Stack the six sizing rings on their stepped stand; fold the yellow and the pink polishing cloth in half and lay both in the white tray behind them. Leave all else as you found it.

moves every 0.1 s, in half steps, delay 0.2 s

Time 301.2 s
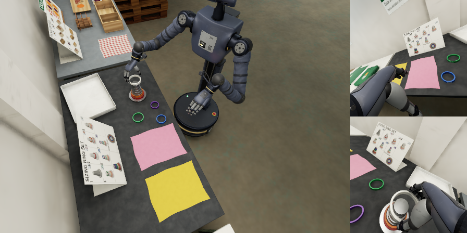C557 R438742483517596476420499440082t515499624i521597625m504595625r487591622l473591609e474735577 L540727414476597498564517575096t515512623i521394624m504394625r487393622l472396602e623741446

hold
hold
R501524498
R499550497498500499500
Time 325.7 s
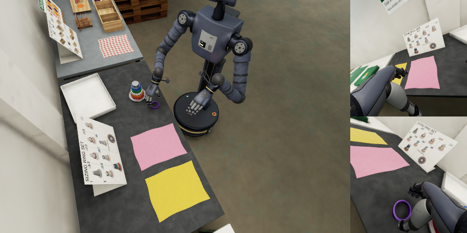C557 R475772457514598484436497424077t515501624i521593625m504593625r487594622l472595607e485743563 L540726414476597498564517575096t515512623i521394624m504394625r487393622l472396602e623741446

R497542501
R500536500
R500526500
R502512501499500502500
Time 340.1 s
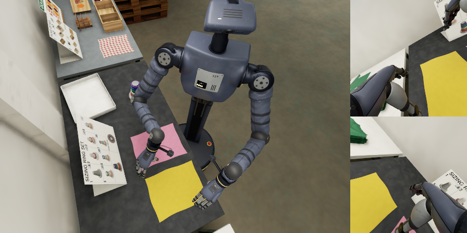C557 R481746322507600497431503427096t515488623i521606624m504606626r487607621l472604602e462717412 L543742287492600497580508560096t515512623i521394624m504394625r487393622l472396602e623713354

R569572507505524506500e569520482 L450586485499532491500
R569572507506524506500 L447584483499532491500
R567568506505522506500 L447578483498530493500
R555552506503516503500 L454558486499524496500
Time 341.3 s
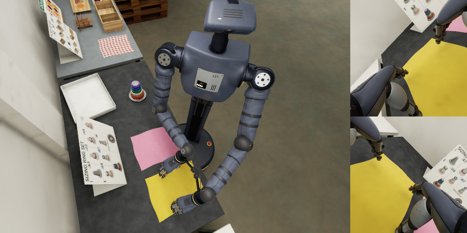C557 R506772324501600503414502450096t515488623i521606624m504606626r487607621l472604602e487723406 L524772281503600498597498525096t515512623i521394624m504394625r487393622l472396602e597707343

hold
L500500500500502500500
hold
hold
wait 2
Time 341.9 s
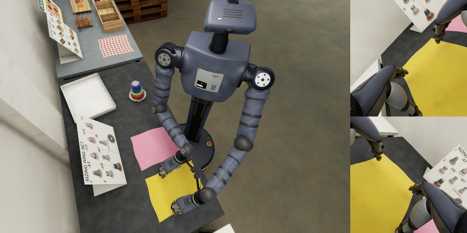C557 R506772324501600503414502450096t515488623i521606624m504606626r487607621l472604602e487723406 L524772281503600498597498524096t515512623i521394624m504394625r487393622l472396602e597707343

hold
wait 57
R499516502 L500516500
R501536503500502500500 L500534500
R501548503 L499546502
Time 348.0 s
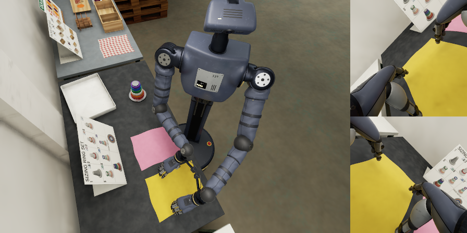C557 R506772325501600503414502450096t515488623i521606624m504606626r487607621l472604602e487723407 L524772281503600498597498524096t515512623i521394624m504394625r487393622l472396602e597707343

R499548502 L499548502
R499538502 L499540502
R502526501 L500526500
R502512501
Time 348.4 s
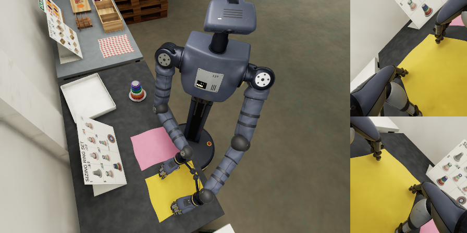C557 R506781325501600503413502451096t515488623i521606624m504606626r487607621l472604602e489724407 L524781281503600498597498524096t515512623i521394624m504394625r487393622l472396602e593706344

L502506501
Rm501500500
hold
hold
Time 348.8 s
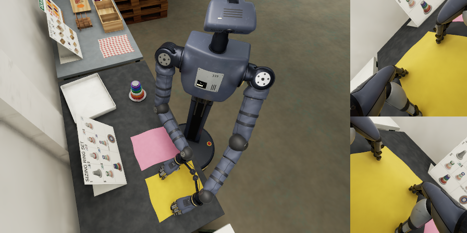C557 R506784325500600503413502451096t515488623i521606624m503607625r487607621l472604602e490724407 L523784281502600498597499524096t515512623i521394624m504393625r487393622l472396602e590706344

R498504499m501499500
hold
L502508501m499500501
R498506499
R500506500t500503501i500497501m501495501r500497500l500498501 Lt500499500i500501500m499501500r500506500l500504502
R502506501 L506508502t500492502i500504501m500503500
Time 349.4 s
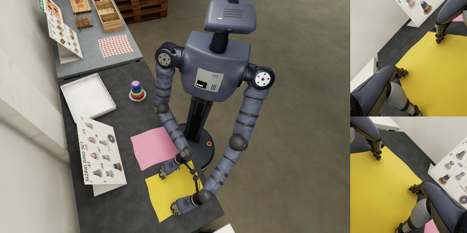C557 R506784325500600503413501451096t515488623i521606624m504607625r487607621l472604602e490724407 L523784281502600497597499524096t515512623i521394624m504394625r487393622l472396602e591706344

R506506502t500505502i500496501m500493501r500495500l500497502 L508508502t500495501i500505501m500505500l500503501
R508506502t500506502m500497501r500494500l500497501 L510508503t500496501m500502501r500502500l500501501
R510506503t500514502i499494501m500495501 L511508505t500487502i500508502m500506501r500504500l500502502
R511506505t500526502i499487503m500491501 L513508506t501474503i500514503m500510502
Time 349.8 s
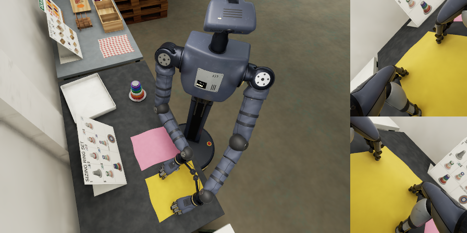C557 R506784325499600502413501451096t515491624i521603625m504607624r487602621l472600605e490724407 L524784281501600497597499524096t515507624i521398625m504393624r488399622l472400604e591706344

R511506505t501539500i499480504m501486502 L513510504t502462500i499520503m500515502
R509506505t502536498i500481503m501486501r500499500l500500501 L511510504t502465499i499519502l500501500
R505508504t502528496i500482501m500490500r500498500l500498501 L510512503t502473497i499516501m500510501r500501500
R506508502t503525491i500472496m500479498r500491500l500493503 L510514503t502475491i500527495m500523497r500505500l500503501
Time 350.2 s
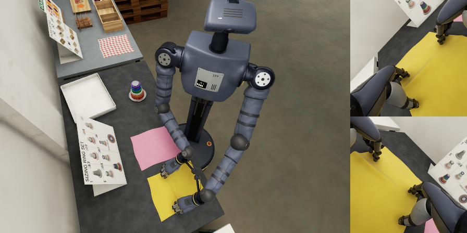C557 R508783326500600502413501450067t514515627i521595627m504599626r487598621l473598605e491724407 L525783282502600497597499524066t515486627i521408627m504401626r488403622l472403606e593707344

R509508505t501512494i500475496m500483498r500490500l500492504 L513512504t502483491m500520497r500507500l500503501
R515508507t499494500i500485498m500491499r500493500 L519512506t500502498i500515497m500511498
R515506507t498474505i500502500m500504501r500495500l500496502 L519510506t498526505i500496500m500496501r500507500l499499500
R513504506t498466505i500509500m500508501l500497501 L518508503t498536506i500487501m500491502
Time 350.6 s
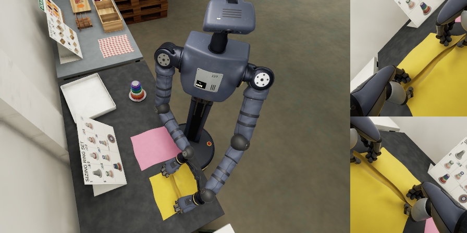C557 R509784326500600502413501451019t517543619i521577625m504578624r488590621l472592608e492724408 L525784283501600497597500524015t517455618i521427625m504423624r488408621l473410609e594708345

R511506505t499480503i500501500m500501501r500493500l500493500 L516508503t498523503i500495500m500499501r500510500l500509500
R507506504t500489500i500501500m500501500r500497500l500498500 L511510504t499512500i500495500m500499500r500504500l500505500
R506506502t500501500 L508510502t500501500i501500500m500505500r500505500l500506500
R510506503t500508499i500497500r500496500l500496500 L511508504t500496500i500501500m500501500r500504500l499501500
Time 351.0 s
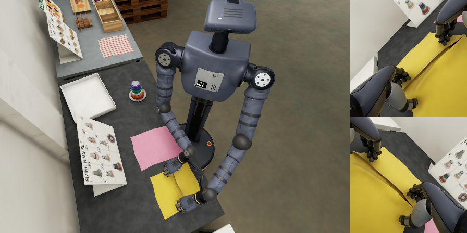C557 R511784327500600502413501451056t515513625i521584625m504585625r488584621l473585610e493724408 L528783283501600497597499524055t515487624i521419625m504415625r488416622l473415610e597709346

R511506505t501517498i500492500m500496500 L513508504t501487499i500505500m500503500r500505500l500504500
R511506505t502527494i500485499m500492499 L513510504t501476496i500512499m500506499
R511506505t503532490i499479497m500488498r500498500 L513510504t503467491i499519497m500511498
R511508505t502525491i499478496m500488498r500496500l500497500 L515510505t503471490i499521496m500512498r500503500l500503500
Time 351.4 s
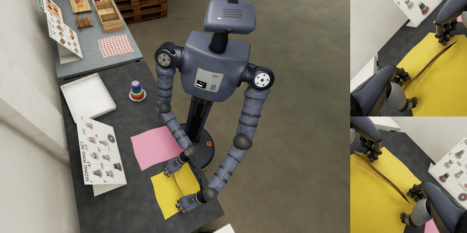C557 R512784327500600502413501451047t515523623i521584626m504585625r488580622l473581609e493724408 L529783284501600497597499524049t515480624i521419625m504414625r488421622l473419609e598709346

R511506505t498484505i500501500m500500501r500498500l500499500 L515510505t502480492i499521496m500511498r500506500l500505500
R511506505m500498501r500495500l500496500 L516508503t500492498i500515497m500508499r500508500l500508500
R509504505t498482507i501505502m500502502r500493500l500494500 L514508502t499499502i500510499m500506500r500508500l500508500
R507506504t500505499i500496500m500497500r500493500l500493500 L512508502t499502503r500506500l500507500
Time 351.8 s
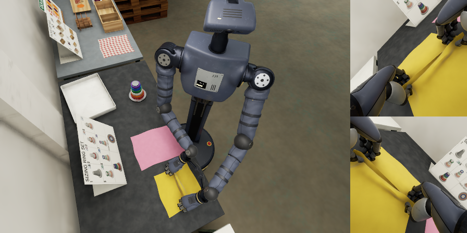C557 R514784328500600503413501451018t516539620i520569624m504575624r488577622l473579609e494724408 L530784284502600498597499524004t518450615i520434623m504429623r488426622l473424609e600710347

R507508504t502519494i500489498m500494499 L512510502t499503503i500507499m500503501r500505500l500505500
Rt503527490i500484496m500491498 Lt499506503i500505500m500501501r500505500l500504500
Rt502518493i500485497l500499500 Lt499507503i500503500l500504500
Rt500507498i500491499m500496500r500498500l500498500 Lt499508503r500503500
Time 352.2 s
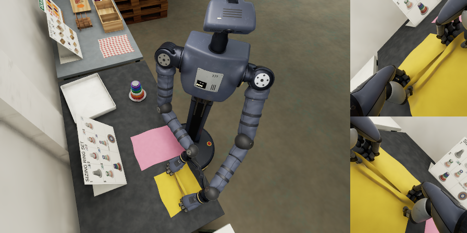C557 R514784328500600502413501451012t517544619i521568624m504573624r488570622l473572609e495724409 L531784285501600498597499524005t517455620i521436624m504434624r488435622l473433609e601711347

R501498498500500500500i499494499m500497500r500497500l500497500 L501502498500500500500m500500501r500502500l500503500 B500500500
Rt500502500i499493499m500497500r500497500l500497500 L501502498i500503500
Rt500504499i500493498m500496500r500497500l500496500
Ri500493498r500497500 Lt500499500i500502500r500501500
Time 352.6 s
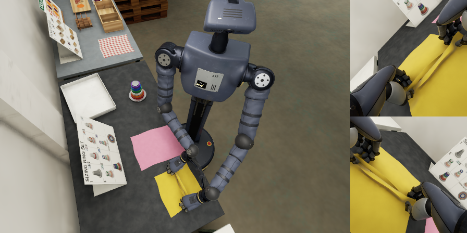C557 R515784328500600502413501450002t517549618i521563624m504569624r488568622l473570609e495724409 L531784285501600498597500524012t516462622i521437624m504433625r488438622l472436609e601711347

Rt501506499i500492498m500497500 Li500502500m500501500
Rt500501501i500495499m500499500r500498500l500498500 Lt500501500i500501500r500501500
R500502500t499497502i500496499r500499500l500499500 Lt499503501r500499500
R500504500t499487504i499500500m500500501r500502500l500502500 L502504501t499507501i500499500r500497500l500497500
Rt498480505i500504501m500501501r500504500l500504500 Lt499509501i500497500r500495500l500495500
Rt499480504i500505501 L502506501t500508501l500495500
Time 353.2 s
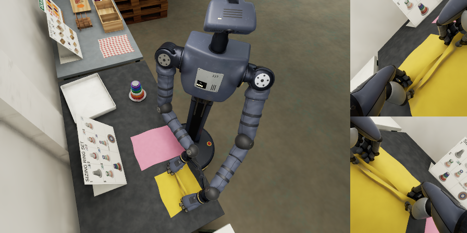C557 R515784328500600502413501451001t517548619i521563624m504566624r488564622l472566609e495724409 L531784284501600498597500524012t516463623i521437625m504434625r488439622l472437609e601711347

Rt499487502i501506501m500502501 Lt500505501i500497501r500497500
Rt500492501 Li500497501m500500501
Rt500494501i500505501m500502501 Li500496501
Rt500500501i500502501m500499501r500498500l500497500 Lt500498500i500499501m500502500r500503500l500503500
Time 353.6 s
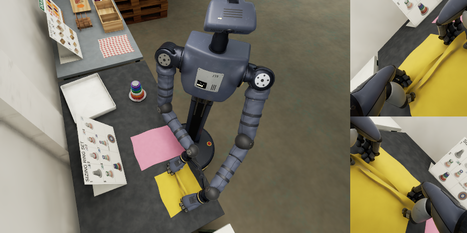C557 R515784328500600502413501451022t515529624i521566625m504566625r488568622l473569609e495724409 L531784285501600497597500524021t515471624i521436625m504434625r488434622l472432609e601711347

Rt500503501i500498501m500496501r500495500l500495500 Lt500495500i500503501m500505500r500505500l500505500
Rt500504500i500497500m500495500l500495500 Ll500505500
R500504500t500505500i500495500m500494500r500495500l500494500 Lt500496500i500505500m500505500r500505500l500505500
R500504500t500507500i500494500m500493500r500495500l500494500 L502506501t500496500i500507499m500505500r500505500l500505500
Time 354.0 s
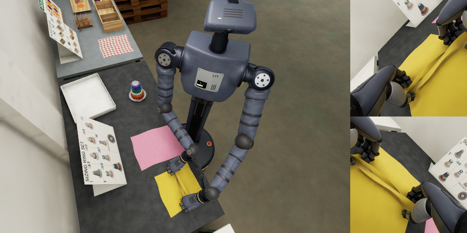C557 R514784328500600502413501451022t515529625i521565626m504565626r488564622l472565609e495724408 L531783284501600497597500524015t515468624i521437626m504438625r488437622l472436609e601711347

Rr500495500l500494500 Li500507499m500505500r500505500l500505500
Rt500507499i500495500m500498499r500495500l500494500 L504506501t500496500i500507499m500506500r500505500l500506500
Rt500507499i500494500r500495500l500494500 Lt500496500i500502499m500506499r500505500l500506500
Rt500507499i500494500r500495500l500494500 Lt500496500m500504499r500505500l500506500
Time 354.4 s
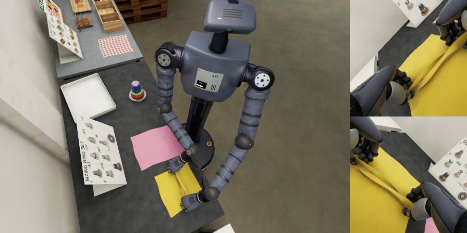C557 R514783328500600502413501451012t515534625i521560626m504561626r488559622l472559610e495724408 L531783284501600497597500524008t515464624i521440626m504442626r488442622l472441609e601711347

R502502501i500493500r500495500l500494500 Lt500496500m500501499r500505500l501506500
Rt500504500i500497499r500495500l500494500 Lt500495500r500505500l501505500
Rt500505500r500495500 Lt500495500i500499500r500505500
Rt500506500r500494500 Lt500494500
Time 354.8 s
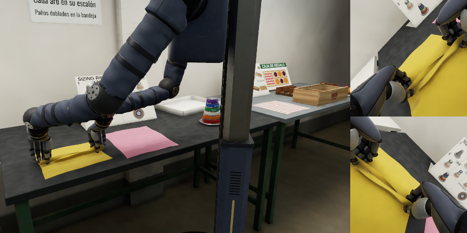C516 R418609498502600501435501576004t515540624i521557627m504560625r488553622l472552610e494550533 L379609474497600499542500409003t515461625i521442625m503443625r488448622l472448610e454536417

Rt500506500 Lt500494499
Rt500505499i500495499r500502499l500504500 Li499501500r500495500l500495500
R501504498t501511495i499489497m500495499r500502499 Lt501489495i499506498m501504498r500495500
Rt502520492i499484495m501493498r500501500l500502500 Lt502482492i499510497m501506498
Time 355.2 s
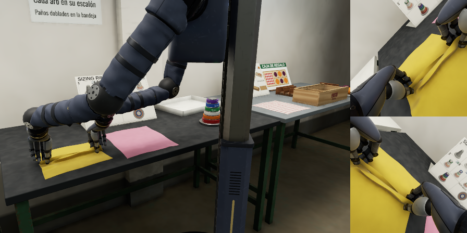C516 R418609498502600501435501576002t515542626i521558626m504561625r487548622l472549610e494550533 L379609473497600499542500409002t515458625i521440625m503442626r488452622l473451609e454536417

Rt502524490i498483494m501492497 Lt502479490i500511496m501507497
Rm501493498r500499500 Lt501480491
hold
hold
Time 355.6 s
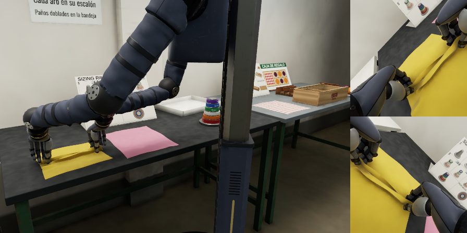C516 R418609498502600501435501576000t514543625i520557627m504559625r487549622l472551610e494550533 L379609473498600499542500409000t517456624i522441625m504444625r488447622l473446609e454536417

R502502501
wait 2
R502504496510500507500
R505502496517500514500t503523491i500484494
R503502499519500515500t502516494i500488496m500495498r500502500l500502500
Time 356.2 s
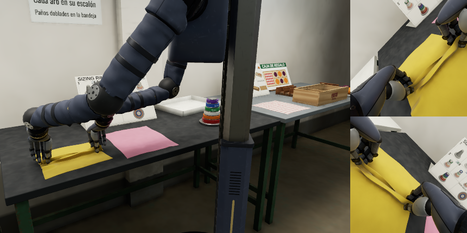C516 R418609498500600503435498576000t514543625i520557627m504559626r487549622l472551610e494550533 L379609473498600499542500409000t517456624i522441625m504444625r488447622l473446609e454536417

R498502504516500513500t501504498i501494498m500497499r500505500l500505500
R494502506t500492499i500504499m500502500r501507500l500511500
R493502508t500495499i500500499m500498500r500506500l500505500
R492502507502500501500t501488499i500509499m500506500r500508500l500507500
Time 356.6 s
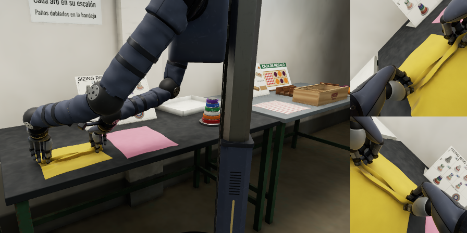C516 R419609498491599513435484575001t515541625i521556627m504558626r487552621l472554610e494550531 L379609473498600499542500409000t517456624i522441625m504444625r488447622l473446609e454536417

R492502507t500494499i500503500m500501500r500505500l500503500
R493502508t501487499i500509500m500508500r500509500l500510500
R494502506t501491499i500503500m500503500r500505500l500505500
R493500505t501486499i500508500m500508500r500509500l501508500
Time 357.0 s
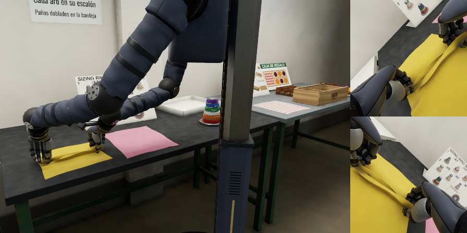C516 R417609500491599514435483575015t515532624i521562626m504561626r488560621l472562610e494550531 L379609473498600499542500409000t517456624i522441625m504444625r488447622l473446609e454536417

R493500505i500504500m500504500r500505500
R494500506t500487500i500507500m500508500r500508500l500508500 Lm500505498
R495500504t500490501
hold
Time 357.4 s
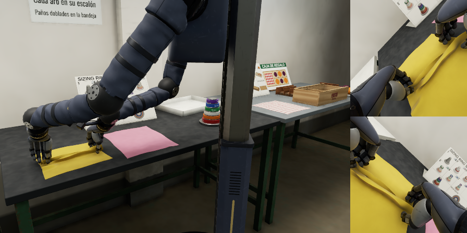C516 R416609501491599514435483574033t516521622i521569626m504568626r488569621l473571610e493550532 L379609473498600498542500409000t517456624i522441625m504444625r488447622l473446609e454536417

R497502501498500499500t500495501
R497504501490500493500t500497501
R496506503484500487500t500498502
R496506503484500484500t500499502
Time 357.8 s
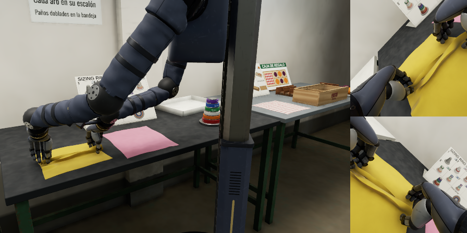C516 R416608501492599513435485575042t515516623i521572626m504573626r488573621l472575610e493550532 L379609473498600498542500409000t517456624i522441625m504444625r488447622l473446609e454536417

R496504503484500487500t500500502
R499502502490500493500t500500501
R500502500t500501500
hold
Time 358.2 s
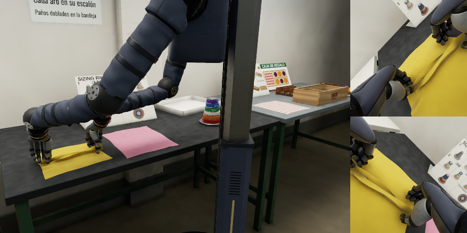C516 R416609502502600501435500576041t515517625i521573626m504573626r488573621l472575610e493550534 L379609473498600499542500409000t517456624i522441625m504444625r488447622l473446609e454536417

Rt500503500
Rt500503500m500499500
hold
R497504501t500503499
R497506501
Rt500503499
R500506500t500503500i500499500m500499500r500495500l500495500
R502506496t500509498i500495499m500497499r500493500l500493500
R503506495t501519496i500490498m500495499
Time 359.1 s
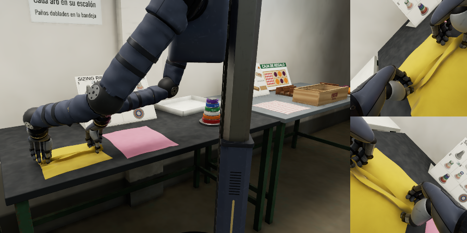C516 R416609502502600501435500576036t515521624i521572625m504572625r488573621l472575610e493550534 L379609473498600499542500409000t517456624i522441625m504444625r488447622l473446609e454536417

R504508493t503530491i500483496m500491498
R505506491t503529489i499481495m500491497r500498500l500498499
R507506490t502521491i499482495m500491497r500497500l500497499
R505506491t501512495m500492498r500495500l500495500
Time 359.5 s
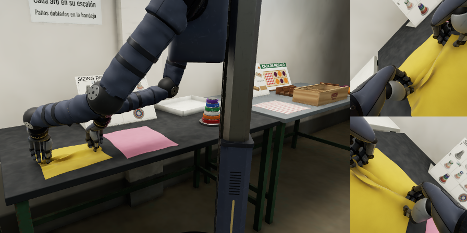C516 R416610501501600501435500576008t517542619i521564624m504566624r488567621l472569610e493550534 L379609473498600498542500409000t517456624i522441625m504444625r488447622l473446609e454536417

R503506495t501508497i500490497m500494499
Rt500506498i500490498r500496500l500496500
Rt500503500i500492499m500496500r500497500l500497500
Rt500499501i500494499r500497500l500497500
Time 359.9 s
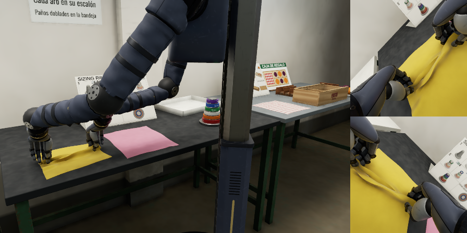C516 R417610500501600501435500576001t517546618i521561623m504563624r488562621l472564609e493550533 L379609473498600498542500409000t517456624i522441625m504444625r488447622l473446609e454536417

Rt499496502i500496499m500497500
R503506499t500503499i500492498m500496499r500497500l500498500
Rt500506498m500496499r500498500
R501504498
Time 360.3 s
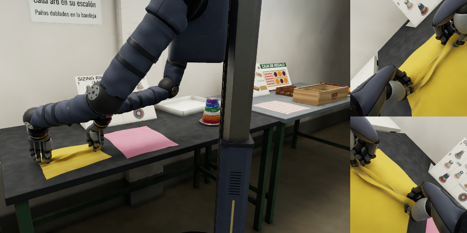C516 R417609500501600501435500576002t516542621i521559624m504560624r488558621l472560609e493550533 L379609473498600499542500409000t517456624i522441625m504444625r488447622l473446609e454536417

Rt501508497i500493498l500499500
Rm500496499r500499500
R501504498l500499500
hold
Rt500509497i499492498r500499500l500499500
hold
Rm501496499l500499500
R498500499500500500500r500499500
R500500500i500491497m501495498l500499500
Rt501510496m500495498r500499500
